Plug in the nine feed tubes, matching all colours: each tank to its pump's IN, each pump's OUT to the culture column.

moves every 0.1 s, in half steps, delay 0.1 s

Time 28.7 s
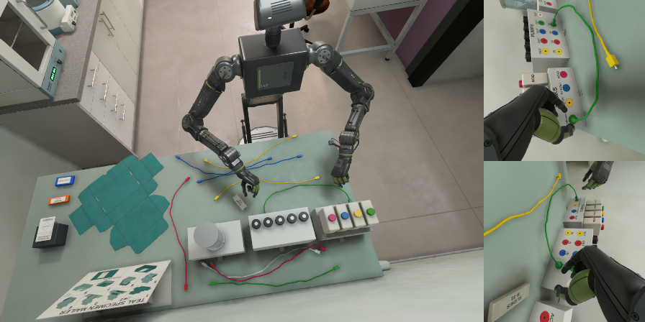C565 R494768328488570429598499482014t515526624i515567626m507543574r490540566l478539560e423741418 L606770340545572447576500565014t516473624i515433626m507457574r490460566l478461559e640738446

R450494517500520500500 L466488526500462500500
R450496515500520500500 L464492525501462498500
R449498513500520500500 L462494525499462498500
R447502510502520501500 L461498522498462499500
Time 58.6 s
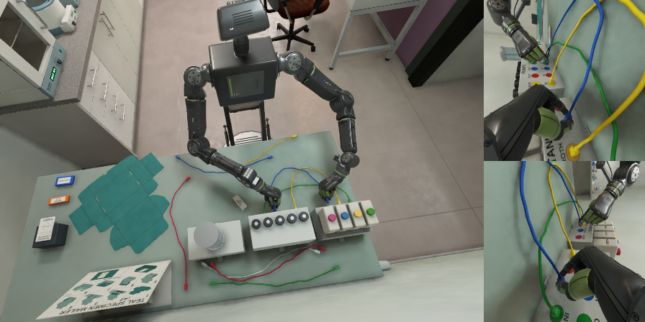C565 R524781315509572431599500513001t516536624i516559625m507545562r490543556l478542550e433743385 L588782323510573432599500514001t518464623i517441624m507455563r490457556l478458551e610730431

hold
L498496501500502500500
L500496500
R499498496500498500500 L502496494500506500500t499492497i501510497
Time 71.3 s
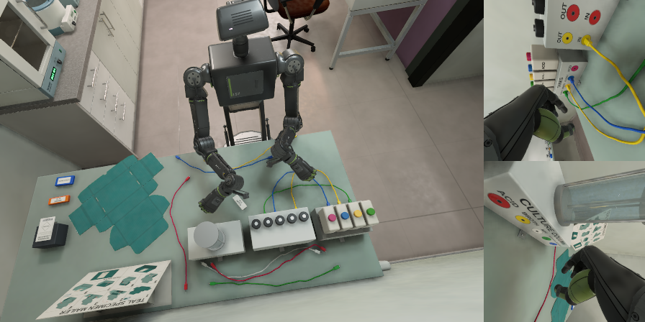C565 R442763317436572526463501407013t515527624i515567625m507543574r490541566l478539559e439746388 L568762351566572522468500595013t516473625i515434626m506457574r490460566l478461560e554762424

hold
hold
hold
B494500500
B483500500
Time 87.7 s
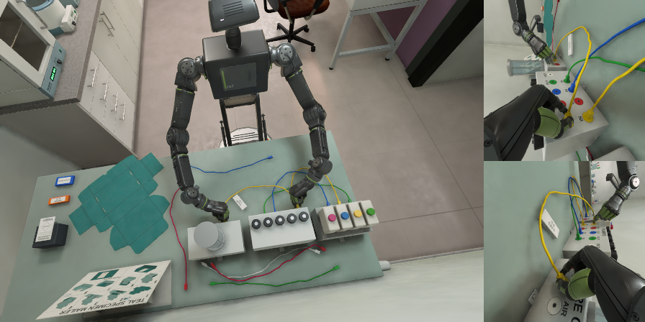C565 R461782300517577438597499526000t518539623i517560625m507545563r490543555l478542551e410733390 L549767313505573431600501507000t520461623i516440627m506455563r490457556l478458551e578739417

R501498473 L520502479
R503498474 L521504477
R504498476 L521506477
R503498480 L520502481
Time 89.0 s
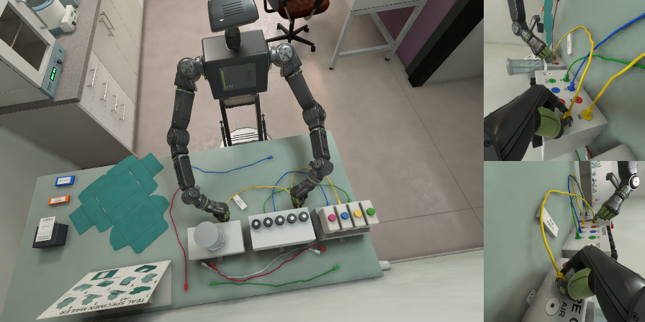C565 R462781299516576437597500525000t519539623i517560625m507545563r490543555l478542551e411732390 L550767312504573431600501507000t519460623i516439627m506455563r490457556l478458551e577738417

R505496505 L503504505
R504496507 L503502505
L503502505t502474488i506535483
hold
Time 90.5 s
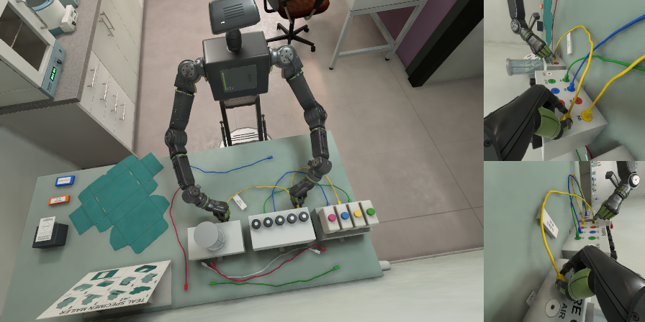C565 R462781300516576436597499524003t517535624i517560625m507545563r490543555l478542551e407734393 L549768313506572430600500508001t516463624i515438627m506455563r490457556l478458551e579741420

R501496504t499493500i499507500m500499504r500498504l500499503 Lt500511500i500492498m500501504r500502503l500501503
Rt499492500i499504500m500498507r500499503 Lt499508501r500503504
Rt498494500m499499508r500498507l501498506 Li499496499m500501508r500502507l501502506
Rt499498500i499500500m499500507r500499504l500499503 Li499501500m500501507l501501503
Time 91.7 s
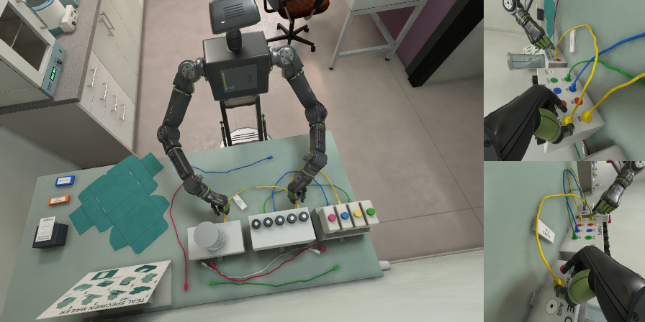C565 R460777307507576435599501511014t515527624i515567625m506544574r490540565l479540559e396736399 L549765318513572432598500519013t515473625i515433625m507457574r490460566l479460559e581743425

R484480537500536500500 L492484523500472500500
R480482534500536500500 L492482523498472499500
R476482533499538502500 L490482522498472499500
R475484530499538502500 L490482522500472500500
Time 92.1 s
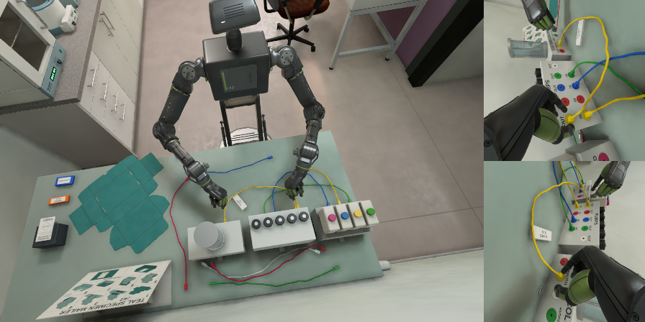C565 R455773316487575436598501481014t515527624i515567625m506544574r490540566l478539560e389737406 L548761323529572437591500542014t515474625i515433625m507456574r490460566l478461560e580747429

R473486530498538501500 L490482520500472500500
R471486529498538501500 L490482520500472500500
R470488527499536502500 L490482520500472500500
R468490524500536500500 L490482520500470500500
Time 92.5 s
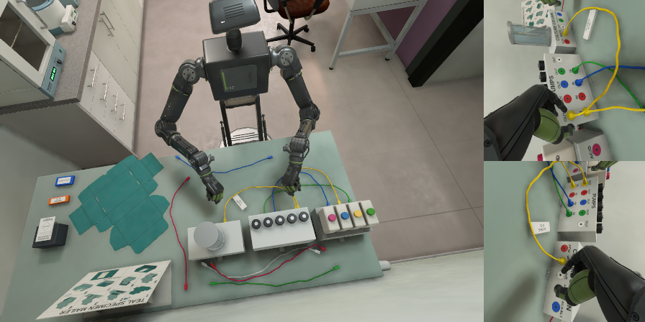C565 R449770322468575441589501454014t515527624i515567625m506544574r490540566l478539560e388742412 L546758328542572445580500561014t515474625i515433625m507456574r490460566l478461560e575751430

R468492524498536501500 L488484520500470500500
R468492524498538501500 L488482522498472499500
R466492524499538502500 L488482522499472498500
R466494524499536502500 L488482520501472498500
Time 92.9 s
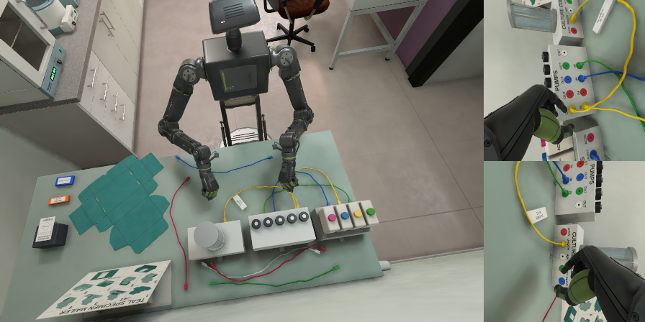C565 R441768328453574452572501431014t515527624i515567625m506544574r490540566l478539560e390747417 L544755332553572455564501577014t515474625i515433625m507456574r490460566l478461560e568754429

R465496521499536502500 L486482519500472500500
R466496520499536502500 L485484519500472500500e467500483
R466498520499536502500 L485484519500472500500e481492478
R464498519499536502500 L485486519500472500500e490484475
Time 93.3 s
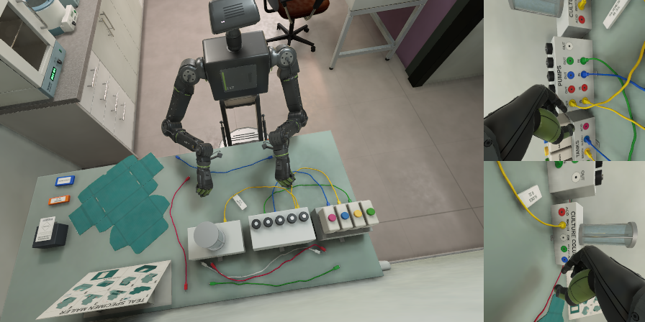C565 R432768333441574466551501414014t515527624i515567625m506544574r490540566l478539560e393750419 L541751337561572468546500589014t515474625i515433625m507456574r490460566l478461560e560755426

R464498519499536502500 L485488519500472500500e491482473
R464500519499536502500 L483490518500472500500e478488473
R464502519499536502500 L481494516500472500500
R464502519499536502500 L479498515500472500500
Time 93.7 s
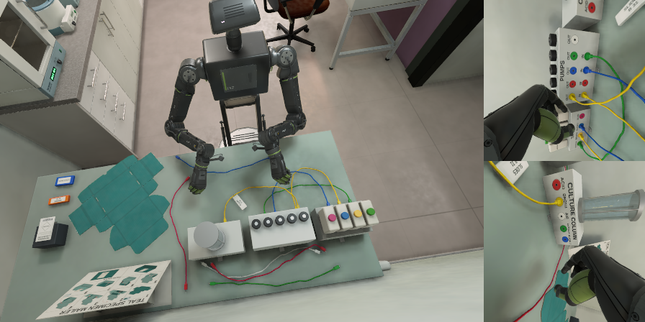C565 R423769337434573484525501403014t515527624i515567625m506544574r490540566l478539560e396752420 L538749341567572482526500597014t515474625i515433625m507456574r490460566l478461560e557752421

R462504518499536502500 L480506513498472499500
R462504517499536502500 L482512512499472498500
R462506517499536502500 L488518507501472498500
R462506517499536502500 L491522504500472500500
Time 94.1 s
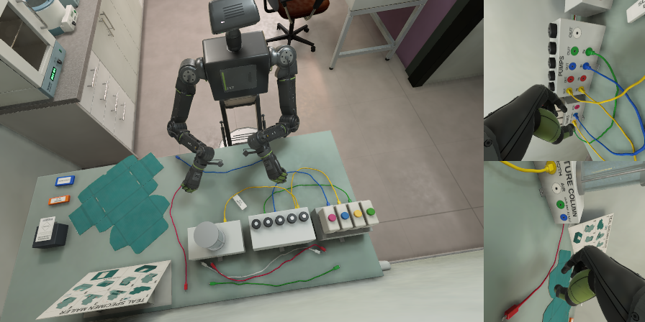C565 R415770342431573502498501400014t515527624i515567625m506544574r490540566l478539560e399754420 L533752344570572497505500600014t515474625i515433625m507456574r490460566l478461560e548752418

R464508517499536502500e508500494 L493524502500472500500
R464508517499536502500 L496524501500472500500e477488485
R466512518499536502500 L498522499499474502500e491482481
R470514519499532502500 L500522500499476502500e495482480
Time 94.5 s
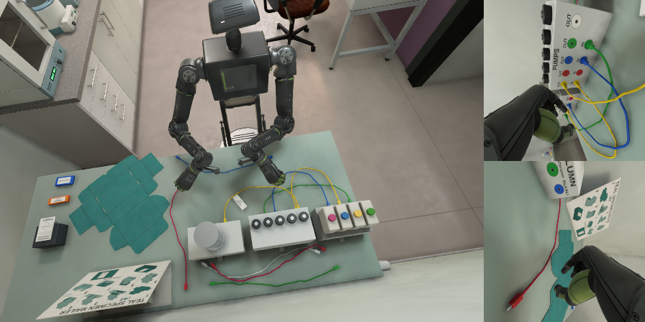C565 R406773346434572521470501405014t515527624i515567625m506544574r490540566l478539560e400755419 L532757344569572512483500599014t515474625i515433625m507456574r490460566l478461560e542750416

R476516520499522502500 L499522502500482500500e498486485
R482520522500512500500 L501522502500490500500e502494492
R489514518 L503512503e502498499
hold
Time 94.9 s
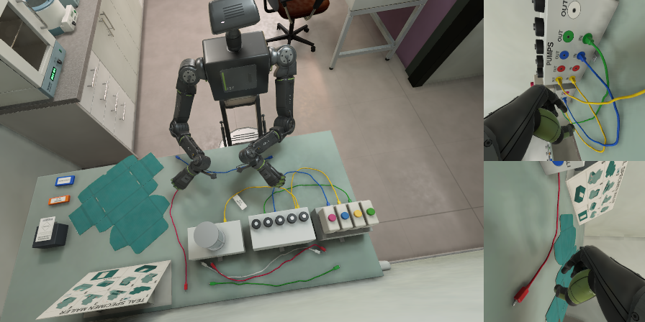C565 R401777350438572531456500410014t515527624i515567625m506544574r490540566l478539560e401756420 L531762344567572520471500596014t515474625i515433625m507456574r490460566l478461560e542747413

hold
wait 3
R502496501
hold
R502496501 L504496501
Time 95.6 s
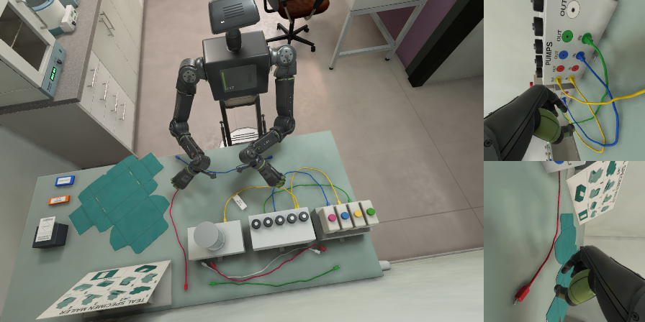C565 R401777350438572530457500410014t515527624i515567625m506544574r490540566l478539560e401756421 L531763344566572520472499596014t515474625i515433625m507456574r490460566l478461560e542747413

hold
L501498502
hold
B495500500
B482498500
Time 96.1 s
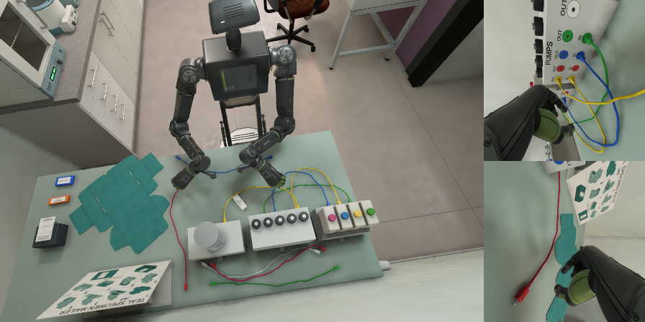C565 R401777350438572530457500410014t515527624i515567625m506544574r490540566l478539560e401756421 L532763344566572520472499596014t515474625i515433625m507456574r490460566l478461560e542747413

B467496500
B455495500
B446495500
B442495500
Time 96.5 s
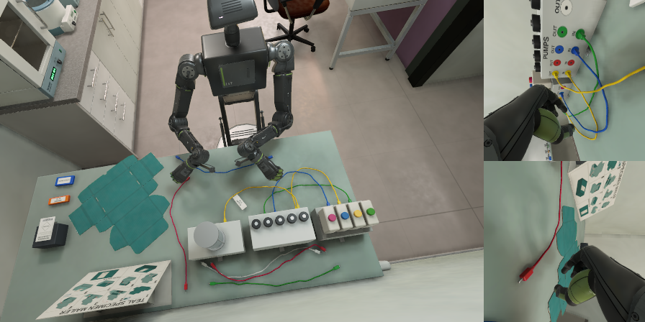C565 R398777362437572531457501410014t515527624i515567625m506544574r490540566l478539560e397756434 L529763356566572520472499596014t515474625i515433625m507456574r490460566l478461560e539748426

B444495501
R505500495 B450495501
R504500493500502500500 B460496500
B472497500
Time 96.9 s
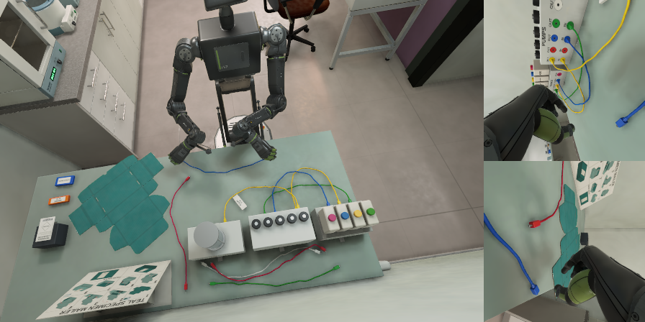C565 R393777385438572530457500410014t515527624i515567625m506544574r490540566l478539560e393756457 L524762379566572520472500596014t515474625i515433625m507456574r490460566l478461560e533747449

R503500497 B486498500
hold
hold
hold
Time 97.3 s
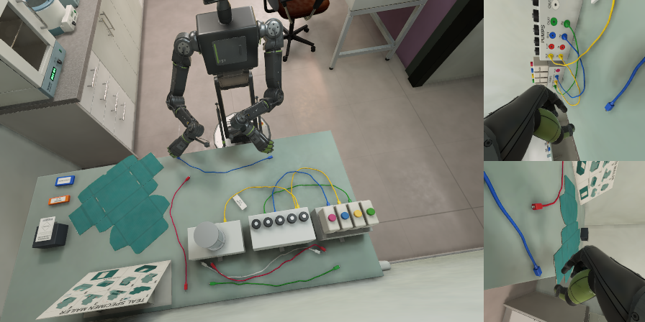C565 R391777395438572530456500410014t515527624i515567625m506544574r490540566l478539560e391756465 L521762389566572520472500596014t515474625i515433625m507456574r490460566l478461560e531747457

hold
hold
hold
hold
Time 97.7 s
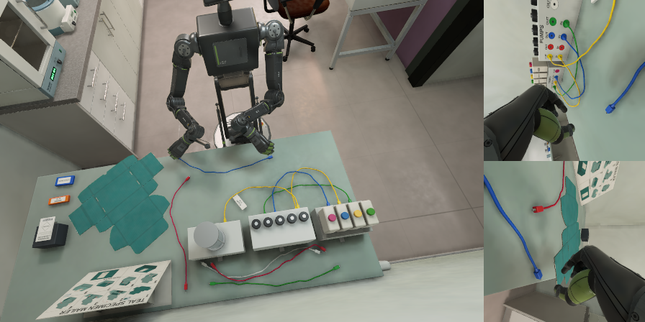C565 R391777394438572531456500410014t515527624i515567625m506544574r490540566l478539560e391756465 L521763388566572520472499596014t515474625i515433625m507456574r490460566l478461560e532748457

hold
hold
R504512501 L499528502
R504530501 L498560501500502500500
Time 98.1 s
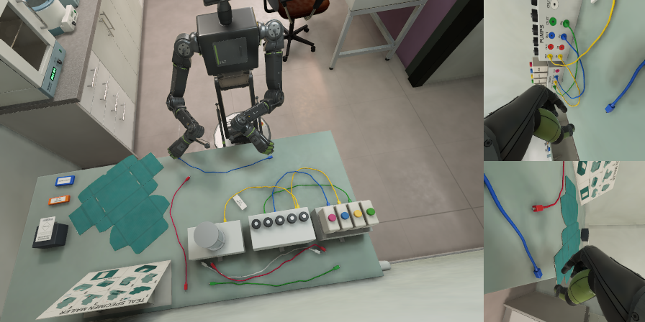C565 R391777394438572531456500410014t515527624i515567625m506544574r490540566l478539560e391756465 L521763388566572520472499596014t515474625i515433625m507456574r490460566l478461560e532747457

R504542501 L498580501
R506544500 L498586499498502499500e505510512
R504540499 L498582499e507504506
R504534501 L500570500e496504505
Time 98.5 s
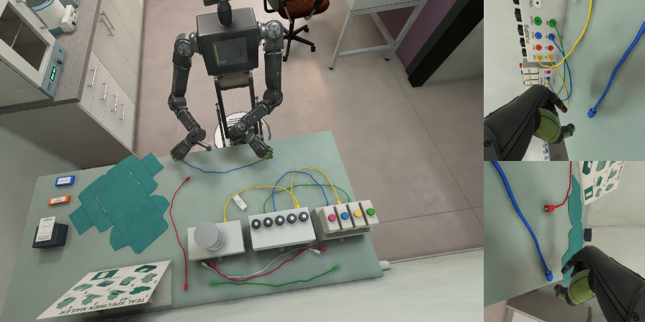C565 R391784394438572531456500410014t515527624i515567625m506544574r490540566l478539560e393758466 L521776388567572520472499596014t515474625i515433625m507456574r490460566l478461560e531751460

R503526503 L499552502e498502501
R501518502 L501536502e503496497
R499508502 L502518501e504496495
hold
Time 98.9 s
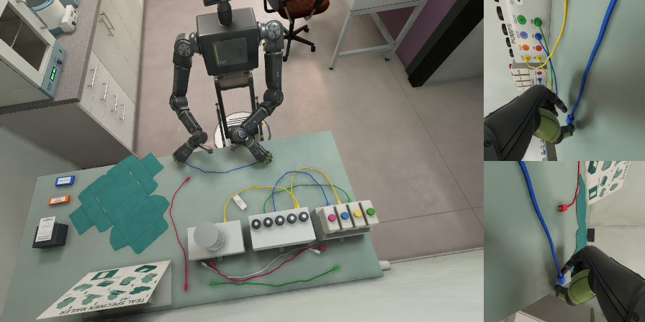C565 R392792394438572531456500410014t515527624i515567625m506544574r490540566l478539560e394759468 L520791388567572519473500596014t515474625i515433625m507456574r490460566l478461560e531751461

Rt501504499i501495499m500500499r500500499l501500499 L501500502t501499500
Rt501508499i501491498m500500497r500500497l501500497
Rt502510498i502490497 Lt501494500i500504500
R501498502t502511498i502488497m500500497r500500497l501500497
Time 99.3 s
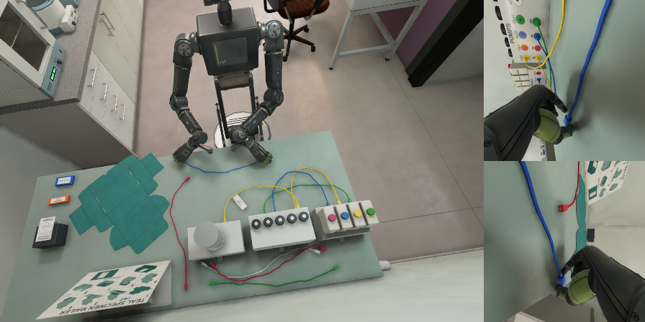C565 R392792393438572530456500410010t514529623i515564625m506543573r490540565l479539558e394759468 L520792388567572519473500596015t514474625i515433625m507456574r490460566l478461560e531751460

Rt502509498i502491498m500500497r500500497l501500497 Lt501494500i500504500
R501496502i501492498m500500497 Lt501495500i501505500
Rt501508498i501491498m500500497r500500497l500500498 Lt501495500i501505500
Rt501509497i501490497m500500497r500500497l500500498 Lt501495500i501506500
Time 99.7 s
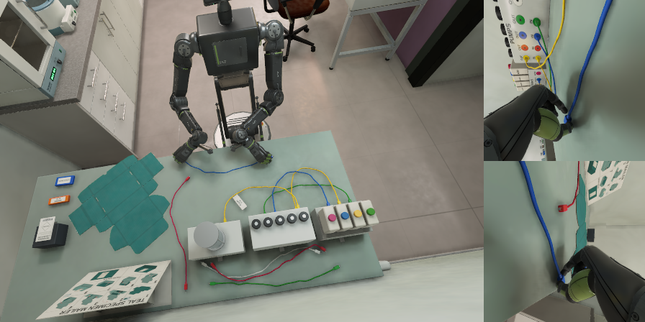C565 R392792393438572531456500410001t515535623i516559624m506543569r490540561l480539555e394759468 L520792388567572519473500596007t514468625i515436626m507456574r490460566l478461560e531751460

Rt501505499i501495499m500500497 Lt501494500i501507500
Rt500502500i500499500m500500497r500501498l500501499 Lt501494500i501507500
Rm500501498 Lt501498499i501504499
R501498502t500504499i500497499r499502499l500501500 Lt501493497i502509497m500500499r500500499l501500499
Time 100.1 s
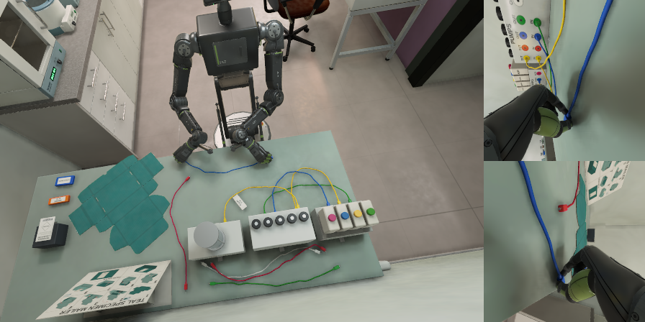C565 R392792394438572531456500410002t515534623i516559624m506544565r491540558l479539553e394759468 L520792387567572519473500596002t515464625i515439627m507456575r490460566l478461560e531751460

Rm500501500l500501500 Lt501488495i502514494m500500497r500500497l501500497
Rm500500501 Lt502485495i503517494
Lm500500497r500500497l501500497
Lm500500497r500500497l501499497
